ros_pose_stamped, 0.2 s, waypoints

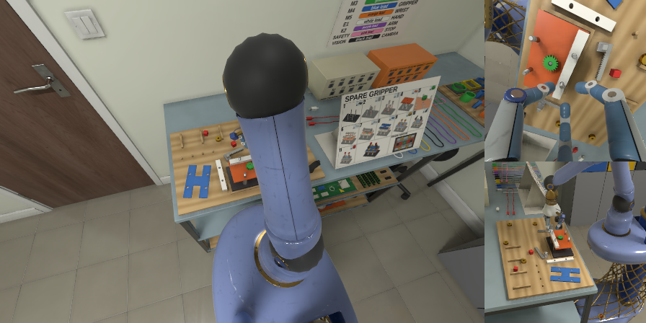R 425 -29 132, -6 2 -100, 99 -14 -7, 37, tips 0 -26 147, 23 13 146, -23 13 146. Base. Head -15 57. Camera 7 132 727, 52 -14 -84, -27 -96 0
pose: {position: {x: 0.4248, y: -0.0294, z: 0.1316}, orientation: {x: -0.756, y: -0.654, z: 0.016, w: 0.029}}
gripper: {position: 0.0366}
thumb: {thumb_x: 0.0000, thumb_y: -0.0265, thumb_z: 0.1467}
index: {index_x: 0.0228, index_y: 0.0133, index_z: 0.1461}
middle: {middle_x: -0.0226, middle_y: 0.0130, middle_z: 0.1464}
base: {forward: 0.0000, left: 0.0000, turn_left: 0.000}
head: {pan: -0.269, tilt: 0.999}

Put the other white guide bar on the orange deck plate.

pose: {position: {x: 0.4207, y: -0.0064, z: 0.1319}, orientation: {x: -0.830, y: -0.557, z: 0.007, w: 0.019}}
gripper: {position: 0.0369}
index: {index_x: 0.0229, index_y: 0.0134, index_z: 0.1461}
middle: {middle_x: -0.0227, middle_y: 0.0130, middle_z: 0.1465}
base: {forward: 0.0001, left: 0.0000, turn_left: 0.000}
